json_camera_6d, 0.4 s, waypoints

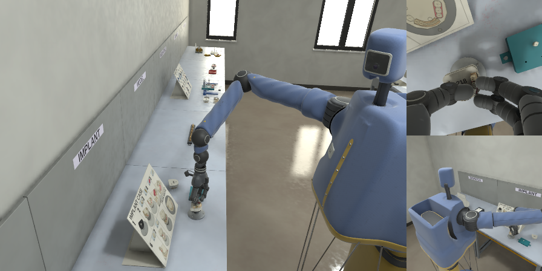R -27 343 1689, -6 92 39, 47 -32 83, 1, tips 0 -13 159, 15 11 161, -15 10 161. Base. Camera 1139, 4 -89 -45
{"arm": {"position": [-0.027, 0.343, 1.689], "rotation": [-0.883, -0.233, 0.407, 0.465, -0.320, 0.826], "gripper": 0.001, "thumb": [0.000, -0.013, 0.159], "index": [0.015, 0.011, 0.161], "middle": [-0.015, 0.010, 0.161]}, "base": [0.000, 0.000, 0.000]}

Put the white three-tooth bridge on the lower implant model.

{"arm": {"position": [-0.027, 0.343, 1.689], "rotation": [-0.883, -0.233, 0.407, 0.465, -0.320, 0.825], "gripper": 0.012, "thumb": [0.000, -0.018, 0.159], "index": [0.015, 0.016, 0.161], "middle": [-0.015, 0.017, 0.161]}, "base": [0.000, 0.000, 0.000]}
